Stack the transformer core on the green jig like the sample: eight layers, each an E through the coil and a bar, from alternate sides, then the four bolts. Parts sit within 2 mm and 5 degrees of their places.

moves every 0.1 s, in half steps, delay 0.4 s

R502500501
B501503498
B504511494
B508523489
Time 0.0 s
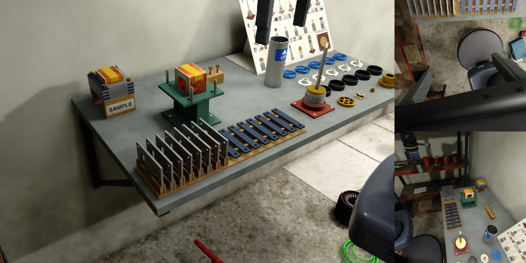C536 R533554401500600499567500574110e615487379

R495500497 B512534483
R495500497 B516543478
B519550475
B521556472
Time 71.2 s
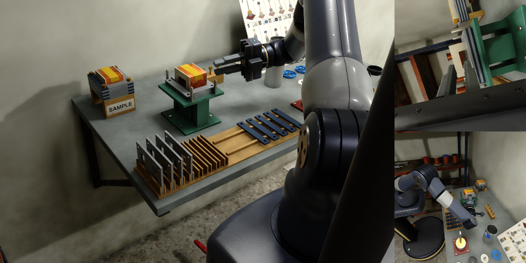C536 R511608481404517476515598510021e560540436

R520502448516494468500
R522502448516492468500
R523502450516492468500
R523504452515494466500
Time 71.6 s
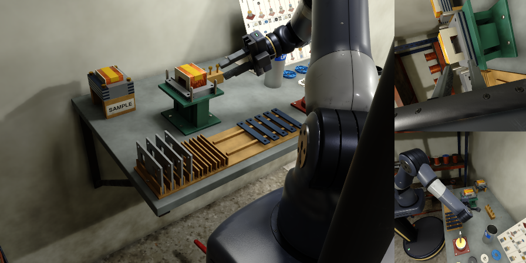C536 R516607473412542477537590523030e560525427

R524508453517494466500
R525514457516494468500
R526520461513494467500
R527530463513496465500
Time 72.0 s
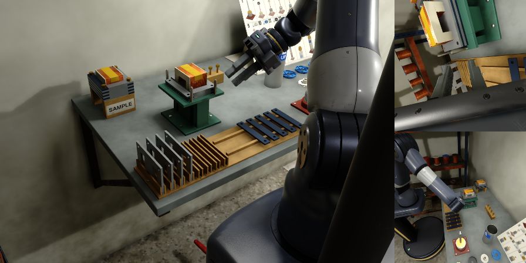C536 R521608462426564479555575535030e558512416

R530536466513496465500
R530538468513496467500
R531538470513496467500
R533540470513496465500
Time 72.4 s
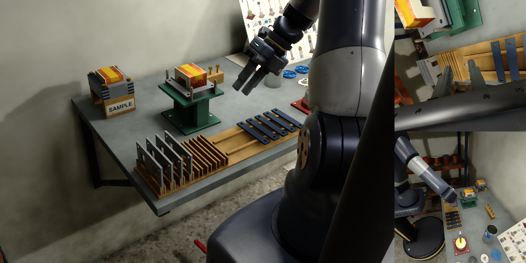C536 R526612453445582485570555545030e554503404

R533540470513498465500
R531538470511498466500
R531536472511496468500
R525526478509498474500
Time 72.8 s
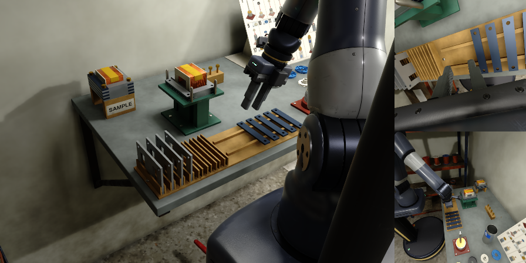C536 R533620446468594492580531552030e551499398

R516518485507498481500
R508508493
hold
hold
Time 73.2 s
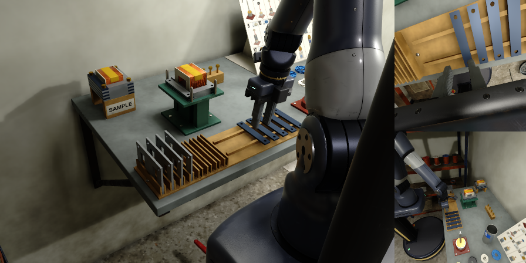C536 R539629440492600500583507555030e548497396

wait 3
R500500500
hold
hold
R506512498500500500495
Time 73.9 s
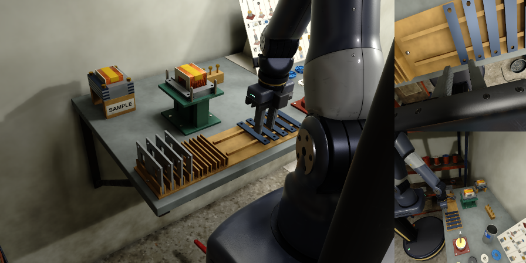C536 R541630439498600502583501556030e546497396

R510526497
R512536499
R512536497
R510530497
R504520499
R500510500
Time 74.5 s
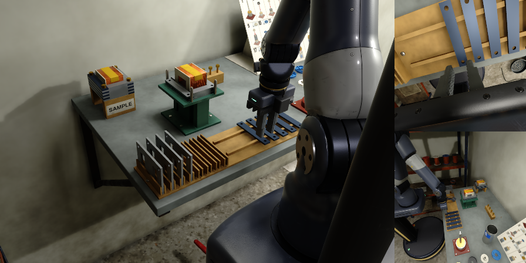C536 R542634439498600502583501556025e547499398

hold
hold
R501498498500500500475
hold
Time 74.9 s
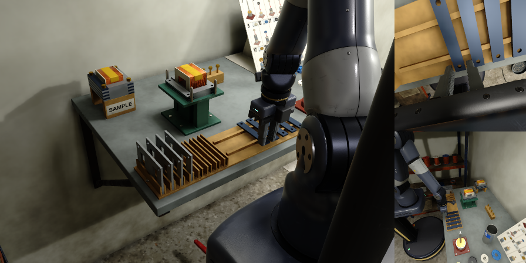C536 R544640439498600502583501556025e547502404

hold
R500500500
R500496500
R498476499
R493450496
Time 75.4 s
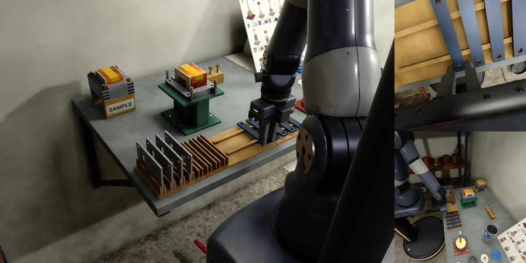C536 R544640438498600502583501556019e547503404

R476424490
R461408482
R454400478
R453402480
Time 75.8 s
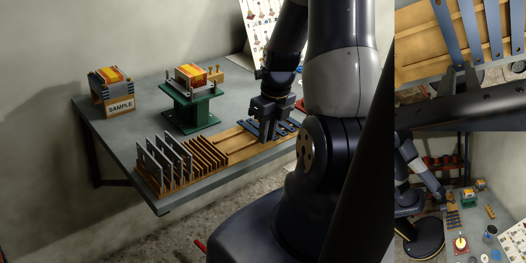C536 R543636438498600502583501556018e547501403

R445406489
R435416498
R422442517
R411468536
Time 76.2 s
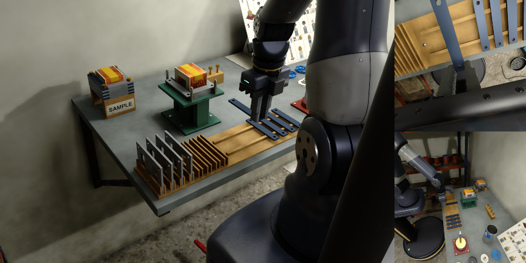C536 R535617435498600502583500556018e545492384

R404488551
R405502559
R410512562502502501500
R419518559
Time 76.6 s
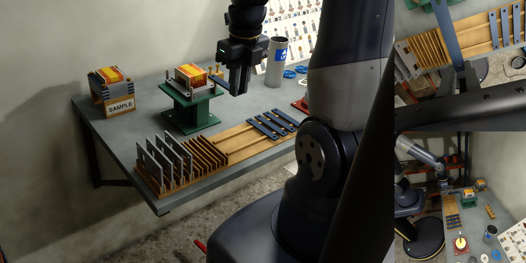C536 R519601436498600502583500556018e544489372

R442524550
R467526537
R489516520
hold
